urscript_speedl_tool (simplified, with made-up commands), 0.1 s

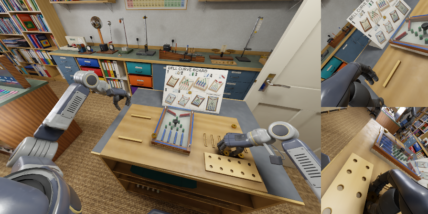R 328 534 272, 0 100 0, -93 0 38, 20, tips 15 27 124, 24 63 125, 6 62 125, -10 40 64, -21 39 58. L -216 412 492, 0 100 0, -61 0 -79, 39, tips 15 -20 125, 24 -74 125, 6 -73 125, -10 -41 66, -21 -40 59. Base. Camera 563, 0 65 76, 100 0 0

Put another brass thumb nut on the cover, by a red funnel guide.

right: speedl(in_tool([0.000, 0.000, 0.000, 0.00, 0.00, 0.00]), a=5)
right: rq_move(241)
right: set_thumb([0.000, 0.000, 0.000])
right: set_index([0.000, 0.000, 0.000])
right: set_middle([0.000, 0.000, 0.000])
right: set_ring([0.000, 0.000, -0.018])
right: set_little([0.003, 0.010, -0.017])
left: speedl(in_tool([0.000, 0.000, 0.000, 0.00, 0.00, 0.00]), a=5)
left: rq_move(153)
left: set_thumb([0.000, 0.000, 0.000])
left: set_index([0.000, 0.000, 0.000])
left: set_middle([0.000, 0.000, 0.000])
left: set_ring([0.000, 0.000, 0.000])
left: set_little([0.000, 0.000, 0.000])
set_base([0.000, 0.000, 0.00])
